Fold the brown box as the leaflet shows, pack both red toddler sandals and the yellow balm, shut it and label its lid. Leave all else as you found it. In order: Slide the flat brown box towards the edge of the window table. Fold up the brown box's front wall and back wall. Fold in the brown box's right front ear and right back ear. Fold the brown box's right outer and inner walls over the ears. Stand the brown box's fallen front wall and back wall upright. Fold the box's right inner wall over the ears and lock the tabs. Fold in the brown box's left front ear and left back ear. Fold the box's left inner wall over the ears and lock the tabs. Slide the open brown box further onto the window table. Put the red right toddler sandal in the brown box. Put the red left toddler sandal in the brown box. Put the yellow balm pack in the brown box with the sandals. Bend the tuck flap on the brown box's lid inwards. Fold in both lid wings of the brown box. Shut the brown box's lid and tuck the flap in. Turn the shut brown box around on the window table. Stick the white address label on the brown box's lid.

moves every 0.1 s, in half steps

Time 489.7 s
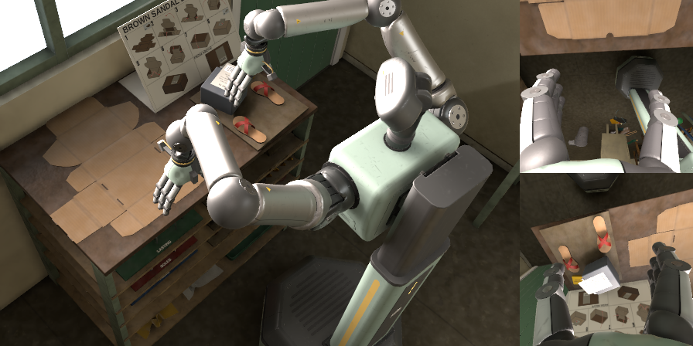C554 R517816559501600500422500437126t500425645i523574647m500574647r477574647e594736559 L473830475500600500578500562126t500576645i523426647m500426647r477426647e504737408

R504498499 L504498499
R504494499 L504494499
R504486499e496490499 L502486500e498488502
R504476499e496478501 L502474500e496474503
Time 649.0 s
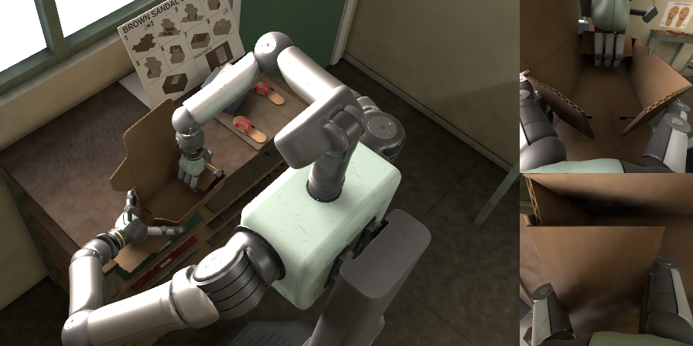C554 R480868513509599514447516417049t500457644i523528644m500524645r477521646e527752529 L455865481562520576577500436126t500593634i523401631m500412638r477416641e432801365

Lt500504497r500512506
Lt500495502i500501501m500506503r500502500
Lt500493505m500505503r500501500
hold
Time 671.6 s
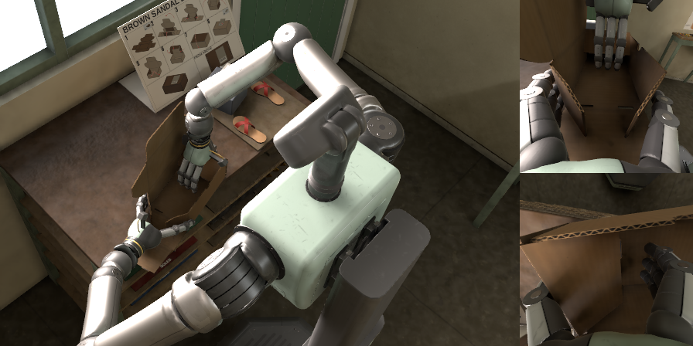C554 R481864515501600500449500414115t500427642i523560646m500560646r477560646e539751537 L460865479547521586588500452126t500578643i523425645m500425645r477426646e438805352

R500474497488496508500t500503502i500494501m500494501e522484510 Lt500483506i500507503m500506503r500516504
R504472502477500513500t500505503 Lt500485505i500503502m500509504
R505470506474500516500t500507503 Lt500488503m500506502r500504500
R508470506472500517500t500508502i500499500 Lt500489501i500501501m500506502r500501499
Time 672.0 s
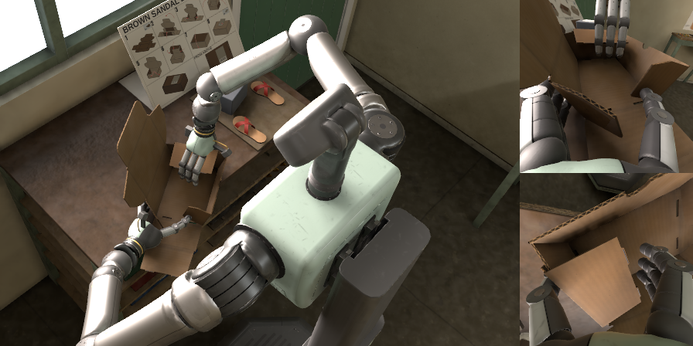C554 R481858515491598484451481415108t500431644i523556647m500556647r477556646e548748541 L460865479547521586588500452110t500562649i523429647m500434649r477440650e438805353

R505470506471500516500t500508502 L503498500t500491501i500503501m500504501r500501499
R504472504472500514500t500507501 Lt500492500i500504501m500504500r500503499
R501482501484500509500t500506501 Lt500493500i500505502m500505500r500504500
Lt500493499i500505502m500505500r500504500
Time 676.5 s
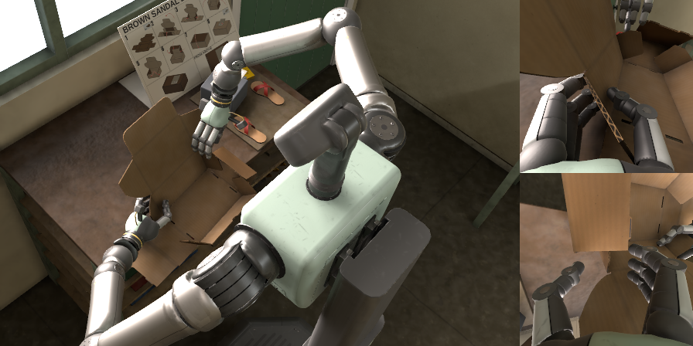C554 R489845527482593468455464419066t500457645i523540646m500540647r477540646e570745547 L456865485537521590593500462002t500509645i523478646m500490647r477495647e440808354

Ri500501500m500501500r500501500 Lt500488494i500507498m500507496r500505497
R500500500
Rt500501500i500499500m500499500r500499500 Li500505499m500509497r500505498
R501498499i500499500m500499500r500499500
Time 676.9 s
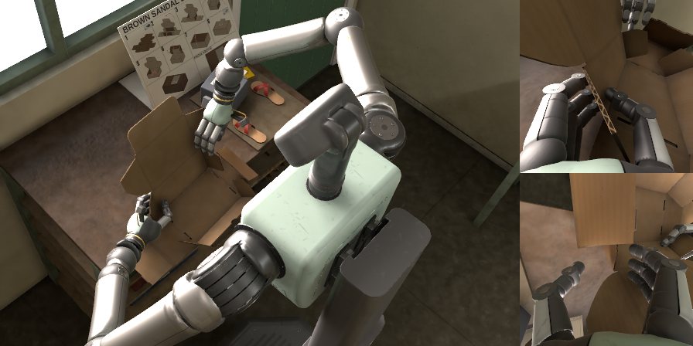C554 R489845528483593468455464418067t500457645i523541646m500541647r477541646e571745547 L455865485535521591593500464000t500506643i523481646m500490647r477497646e441808353

Rt500504500i500498500m500498500r500498500 Lt500492497
Rt500502500 Lm500509496
Rt500502500
Rt500507499i500496500m500496500r500496500
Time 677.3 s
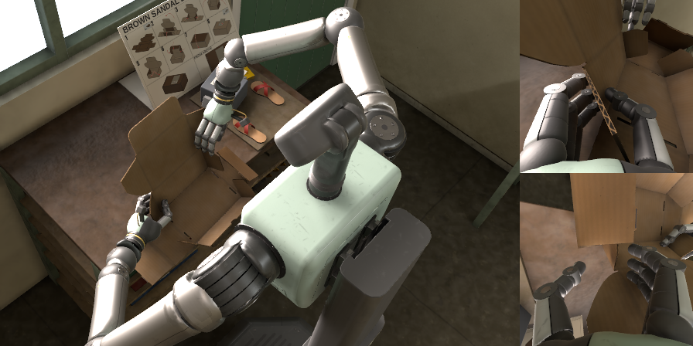C554 R490845528483593468455464418063t500459645i523540646m500540647r477540646e571745547 L456865485535521591593500464000t500506643i523481646m500490647r477497646e441808353

Rt500501500i500498500m500498500r500498500
Ri500499500m500499500r500499500
hold
Rt500499500
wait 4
R500498497 L500498497
hold
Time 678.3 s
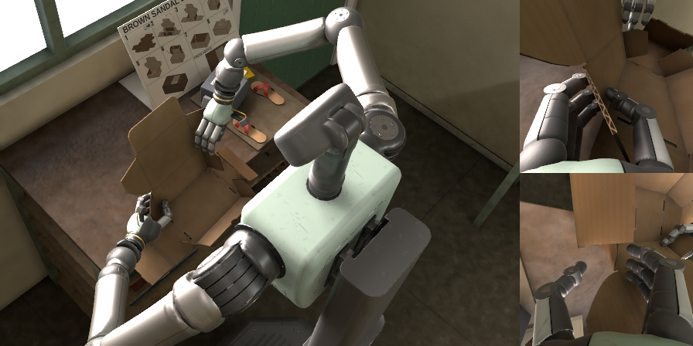C554 R489845528483593468455464418060t500461645i523538647m500538647r477538646e571745547 L455865485535521591593500464000t500507643i523481646m500490647r477497646e441808353

L500498497
hold
hold
R501468499 L500498500t500493497r500506497
R501438499 L497498503
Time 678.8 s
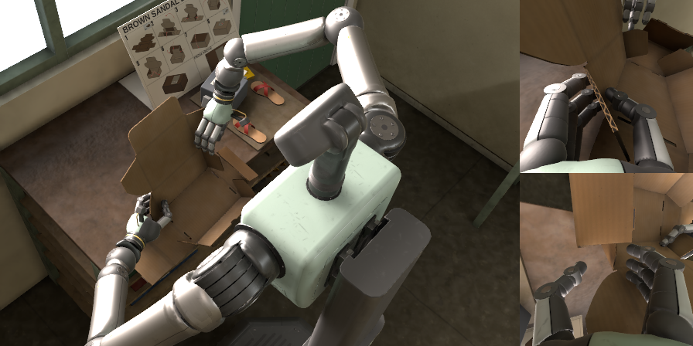C554 R489842528482593468455464419060t500461645i523538647m500538647r477538646e571744547 L455865485535521591593500464000t500507644i523481646m500490647r477497646e441808353

R501426499e509464498 L496498504
R499434496501500499500e502464496 L494498505
R488458484509506498500e483474494 L490498512
R476486471517510495500e462480491 L482498519
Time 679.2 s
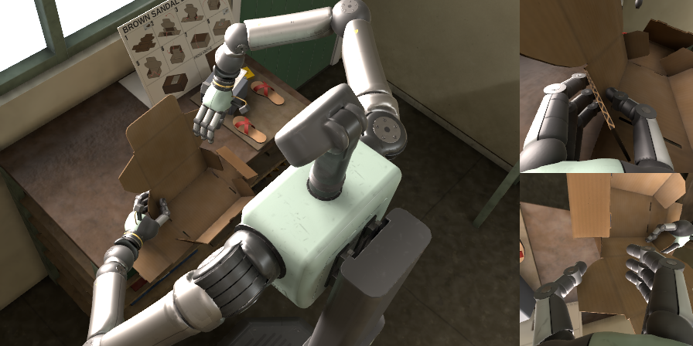C554 R489830528482594470454465418060t500461645i523538647m500538647r477538646e572737546 L454865486535521591593500464000t500507644i523481646m500490647r477498645e440808355

R468500465520512492500e444486489 L476498522
R466500466523514493500 L475498520
R468500465523514493500 L476498522
R469500463522512494500 L479498522
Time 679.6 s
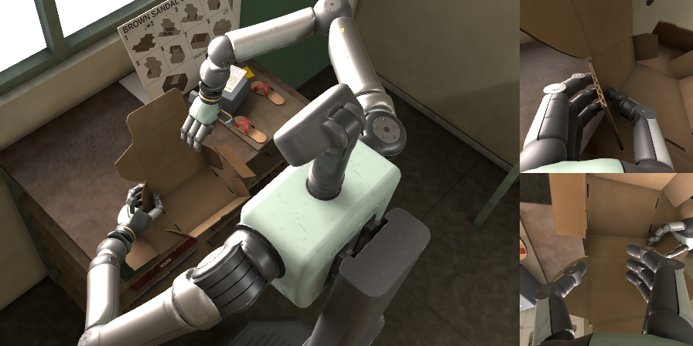C554 R481830520486598489443483419060t500461645i523538647m500538647r477538646e559733543 L448865492535521591593500464000t500507644i523481647m500490647r477498645e439809361

R472500463522512494500 L479498522
R472504466522512494500 L481498520
R476526473513508496500 L487498512
R484550479e455526484
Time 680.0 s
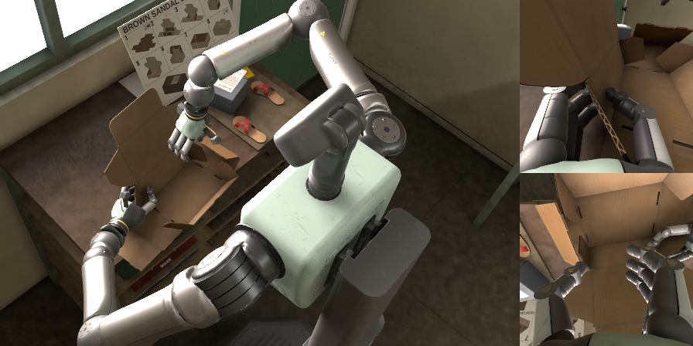C554 R474833513490599504437497423060t500461645i523538647m500538647r477538646e544733538 L443865496535521591593500464000t500507644i523481647m500490647r477499645e438809365

R489560483e464532487 Li500505498r500503499
R491556484 L506498500500500500500
R496534490
hold
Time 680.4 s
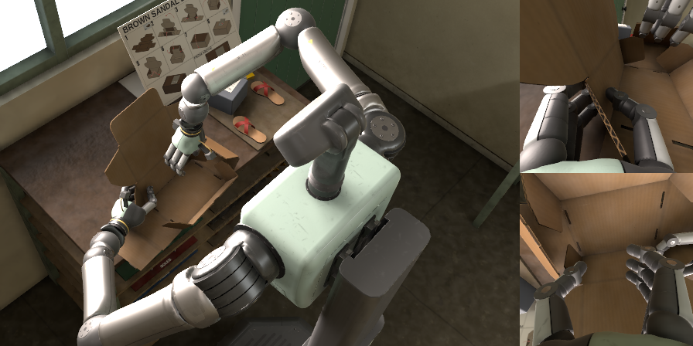C554 R472844510490599504436497423060t500461645i523538647m500538647r477538646e539739536 L444865496535521591593500464000t500507644i523481646m500490647r477498645e438809365

L501498499
hold
R501498499
hold
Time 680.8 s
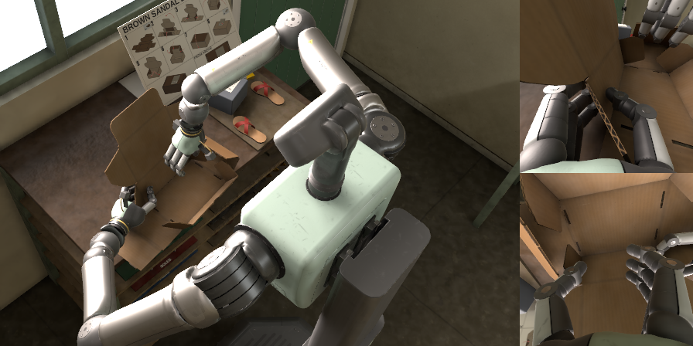C554 R472844510490599504436497423060t500461645i523538647m500538647r477538646e539739536 L444865496535521591593500464000t500507644i523481646m500490647r477498645e438809365

R500520497500498500500
R497558494500494500500
R495584491500490500500
R495590491501490501500
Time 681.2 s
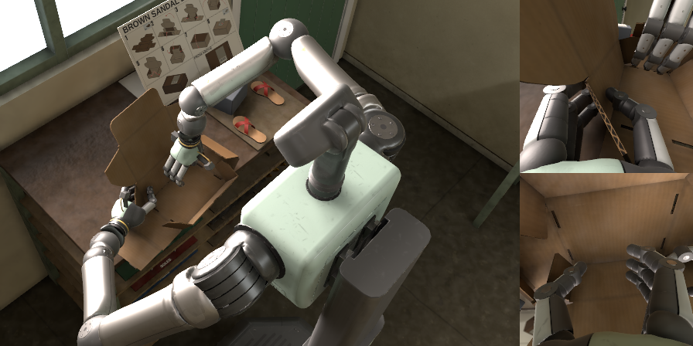C554 R471855509490599503440497420060t500461645i523538647m500538647r477538646e536746535 L444865496535521591593500464000t500507644i523481646m500490647r477498645e438809365

R496576493501492501500e474544486
R499546496e485524489
R501526499
R503522500
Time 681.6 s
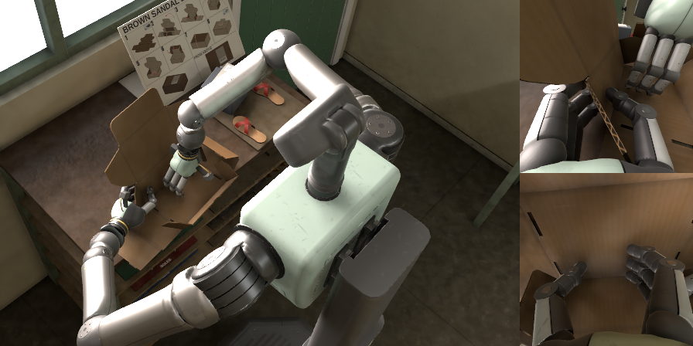C554 R470868508490599503443497418060t500461645i523538647m500538647r477538646e533753533 L444865496535521591593500464000t500507644i523481646m500490647r477498645e438809365

R503516500
R506510500
Lr500505497
hold
Ri500501501
R506512500
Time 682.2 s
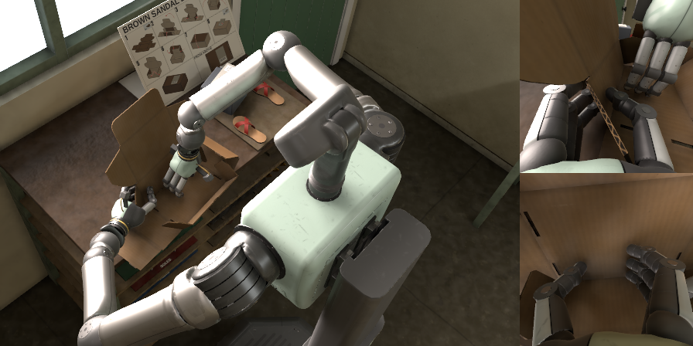C554 R470868508489599503443497418060t500461645i523538646m500538647r477538646e532754533 L444865496535521591593500464000t500507644i523481646m500491647r477498645e438809365

R506516500
R506518500t500499501i500501502
hold
R508520500
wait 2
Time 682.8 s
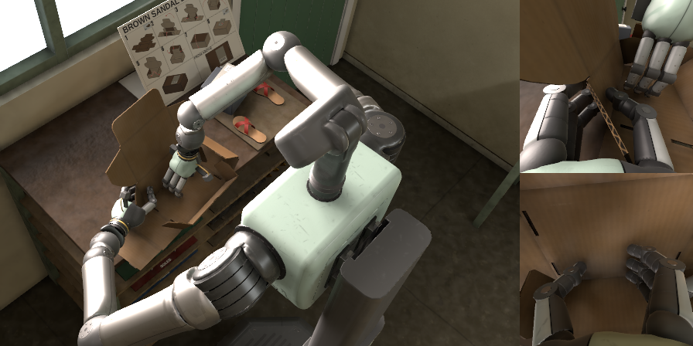C554 R469868508489599503443496418060t500460645i523538646m500538647r477538646e532754532 L444865496535521591593500464000t500507644i523481646m500490647r477498645e438809366

L502498496500504500500t500496499i500502500m500504499r500502499
L502498490500508500500t500499500i500501500m500501500r500501500
L502500487500508500500t500501500i500499500m500499500r500500499
L503500489500508500500r500500499
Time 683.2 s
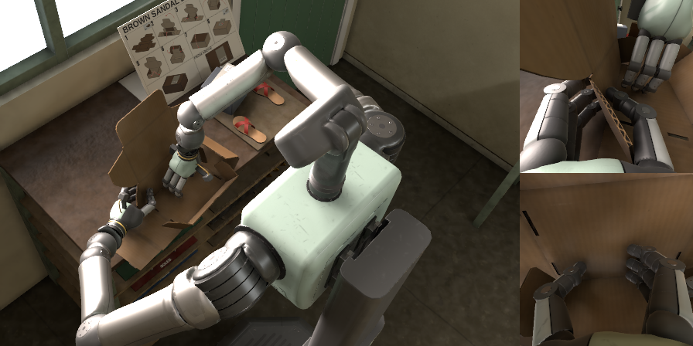C554 R469868508490599503443496418060t500460645i523538646m500538647r477538646e532754532 L444865494539520590592500460001t500508644i523481646m500489647r477496646e437808366

Ri500500502 L505498487500510500500t500502500i500498500m500500499r500500499
L505498487500510500500t500502500i500498500m500500499r500501499
L503500489500510500500t500506500i500495500m500496499r500498499
L503500489500512500500t500504500i500498500m500500499r500500499
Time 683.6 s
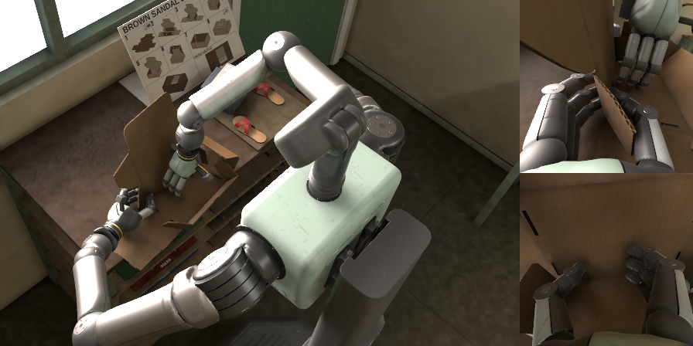C554 R469868508490599503443496418060t500460645i523538646m500538647r477538646e532754532 L444865491545520587589500454006t500510644i523479646m500486647r477491647e436806367

L505498487499514501500t500507500i500496500m500497499r500496498
L503498489499516501500t500509501i500493501m500495499r500491499
Rt500500501 L503500489500516500500t500512501i500489501m500491499r500487498
L505498490499516499500t500513500i500488500m500488498r500483498
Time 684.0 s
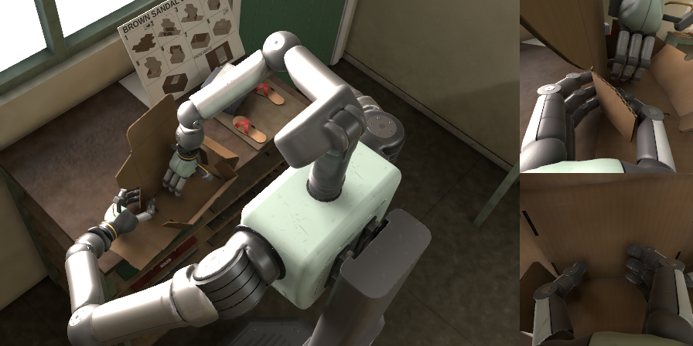C554 R469868508489599503443496418060t500460645i523538647m500538647r477538646e532754533 L444865489554520581583501444023t500519645i523472647m500478647r477481646e433803370

L503498492499518499500t500513500i500487500m500487498r500486500
L500500492500518500500t500513500i500488500m500486498r500489501
R507522502 L500500492500516500500t500513500i500486500m500485499r500491502
L502498490499516501500t500513500i500484499m500491501r500491501
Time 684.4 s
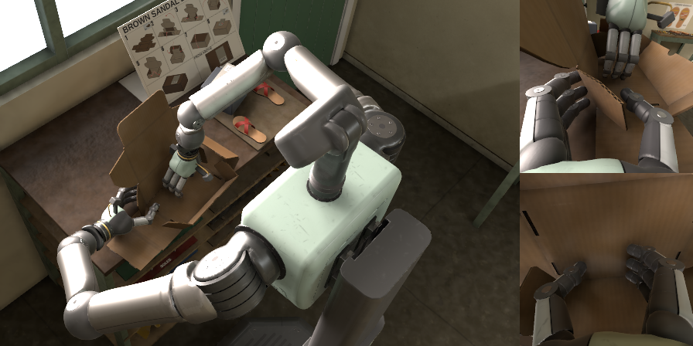C554 R469868508490599503443496418060t500460645i523538647m500538647r477538646e532754532 L445865486564520574575500434053t500533645i523456647m500462645r477466646e431800376

L502498490499516501500t500514500i500483498m500493501r500489500
L502500490500516500500t500505500i500493499m500503502r500498500
L500500492500520500500t500504500i500495499m500502501r500497500
L498498491500524500500t500505500i500500501m500500501r500496500
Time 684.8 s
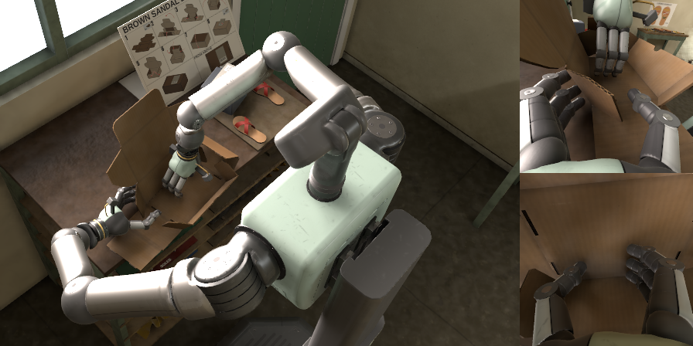C554 R469868508490599503443496418060t500460645i523538647m500538647r477538646e532754532 L445865483573520565566500425069t500542645i523442646m500455647r477459647e429796384

L496498490500524500500t500509500i500497501m500495500r500491500
L496498490499524501500t500511500i500495501m500491500r500489500
L496498490499524501500t500512500i500492500m500488500r500488500
L496498490501524501500t500513500i500494501m500486500r500488500
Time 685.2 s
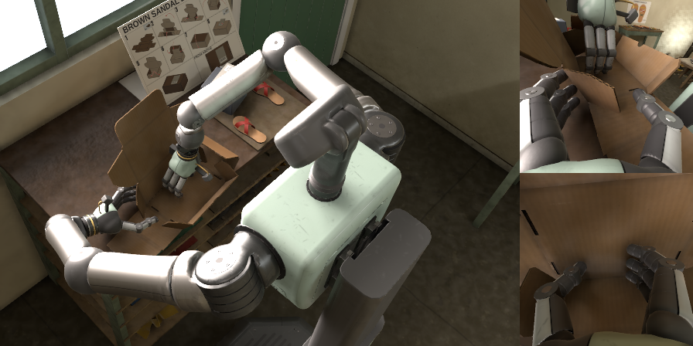C554 R469868508490599503443496418060t500460645i523538647m500538647r477538646e532754532 L444865481583521552553500415085t500550645i523438647m500448647r477450647e429791398

L496500490500524500500t500512500i500494501m500490500r500490500
L498498491500524500500t500502500i500499501m500502500r500499500
L503498492t500502500i500498500m500503500r500499500
L509498492t500504500i500496500m500499500r500497500
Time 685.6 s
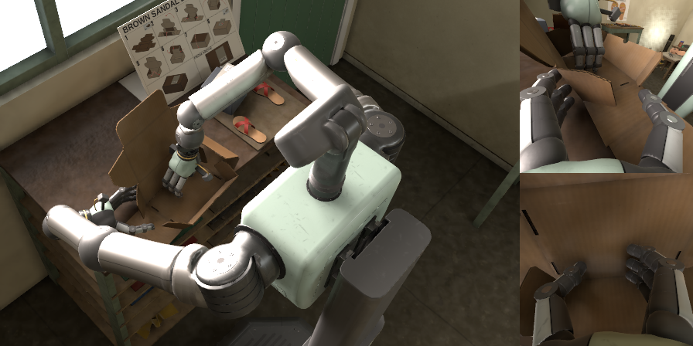C554 R469868508490599503443496418060t500460645i523538647m500538647r477538646e532754532 L443865478590521537538500408101t500559645i523429647m500440647r477442647e434791409

L510500491t500509500i500492498m500493500r500492500
L512498492500498500500t500509500i500488496m500489500r500490500
L510498491t500512500i500489494m500488499r500489500
Rt500501500 L509500492500498500500t500511498i500491493m500487497r500490498
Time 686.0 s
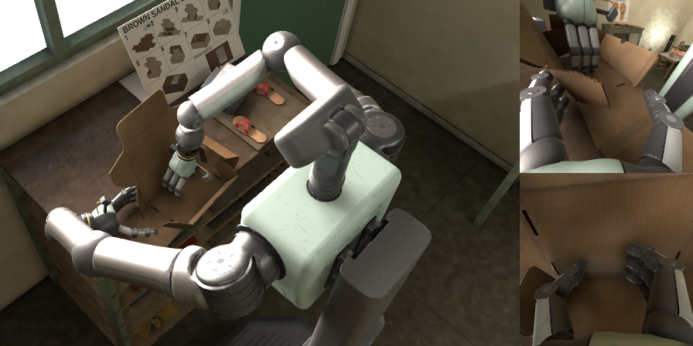C554 R469868508490599503443496418060t500460645i523538647m500538647r477538646e532754532 L444865477590520538539500408120t500567645i523419644m500429646r477433647e431790405

L510500493t500509498m500490497r500492498
L510500493500498500500t500502500i500500499m500501501r500499500
L513500494499494501500t500503499i500499498m500503501r500498499
Rt500499500 L516500494499492501500t500505497i500497496m500501499r500495497
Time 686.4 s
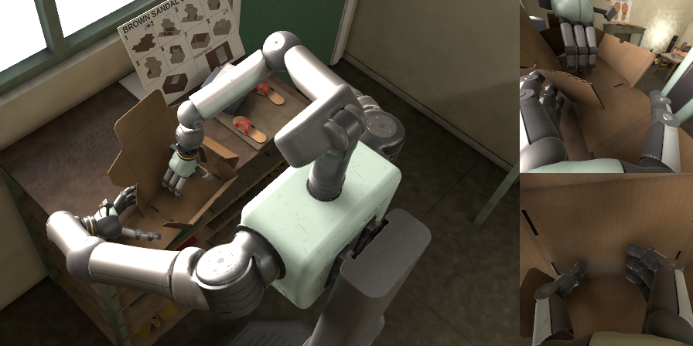C554 R469868508489599502443496418059t500461645i523538647m500538647r477538646e532754532 L446865475589520540541500409126t500576644i523411638m500420644r477425646e429789400

L517500495501492501500t500509495i500492493m500495496r500491495
L517500495501492501500t500512493i500489493m500492493r500489493
Rt500498501 L519500497500490500500t500512492m500490491r500489493
L520500498500490500500t500503498i500496498m500497497r500497499
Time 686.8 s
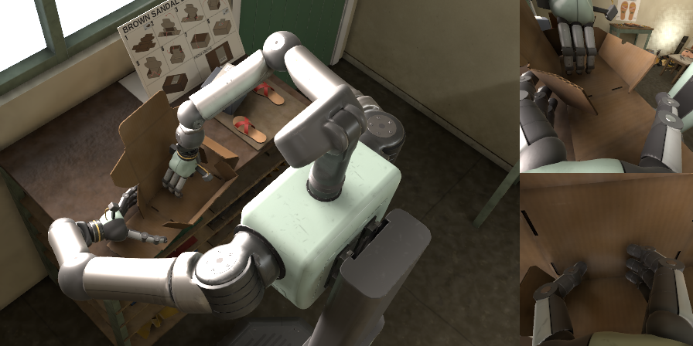C554 R469868508489599502443496418059t500461644i523538647m500538647r477538646e532754533 L449865474586521546547500412126t500585640i523406633m500414639r477416641e427791391

L524502500500484500500t500504497i500495497m500496496r500497498
L531502504501476499500t500505496i500493495m500497498r500496497
L534500504501474499500t500509493i500492495m500493496r500492494
L532500506500474500500t500511491i500496497m500491495r500488492e516528426
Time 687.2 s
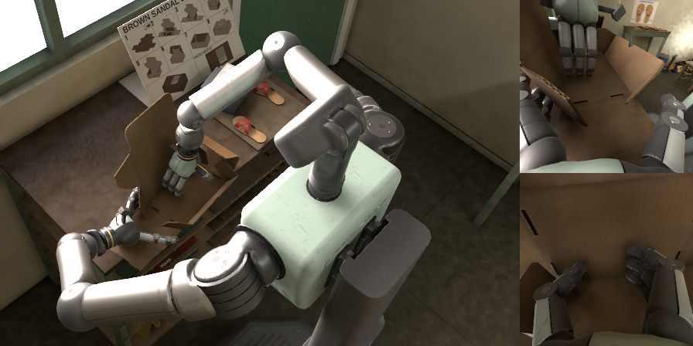C554 R469868508489599502443496418060t500460645i523538647m500538647r477538646e532754533 L455866475579520558559500419126t500590635i523398629m500408635r477411637e429797376

L526500511500472500500t500509492i500501500m500490494e519524434
L521500514500472500500m500491494
L518500516500472500500i500502502m500493495
Rt500500501 L518500516501474501500m500501500
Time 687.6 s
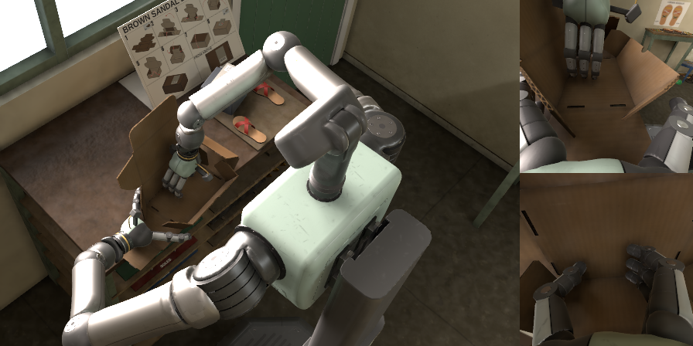C554 R469868508489599503443496418061t500460645i523538647m500538647r477538646e532754532 L460866478563521575576500435126t500600627i523398629m500396627r477401631e433802363

Ri500501501 L511500509501484501500m500504503
hold
Li500503502
Ri500500501 L503500503
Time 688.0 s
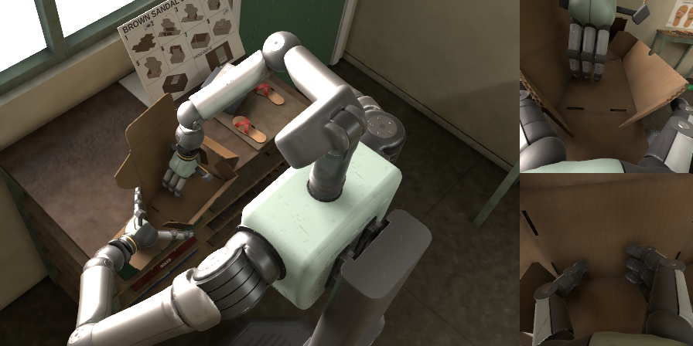C554 R469868508490599503443496418061t500460645i523539646m500538647r477538646e532754532 L461866479558521579581500441126t500600627i523396627m500400630r477401631e435804359

L503500503500500500500
Rt500501500 L504498502i500502501
L504498502
L501498504500500500500t500498502m500504502r500504502
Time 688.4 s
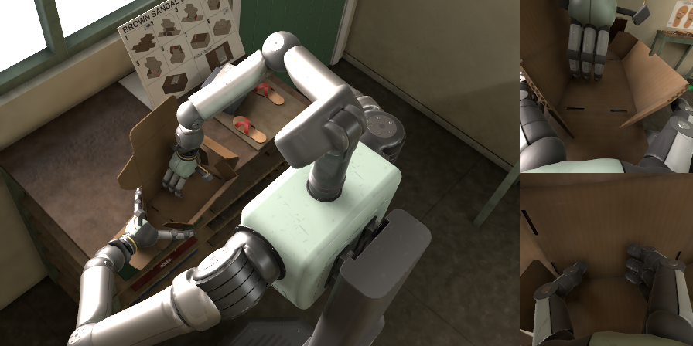C554 R469868508490599503443496418060t500461645i523538646m500538647r477538646e532754532 L461866479557521579581500441126t500600627i523399630m500400630r477401631e435804359

L499498511500498500500t500496503i500499499m500506503r500506503
L497496514t500496504m500506503r500506503
Rt500499501 L495496515500498500500m500505503r500504502
L495496513t500497503m500501500r500506504
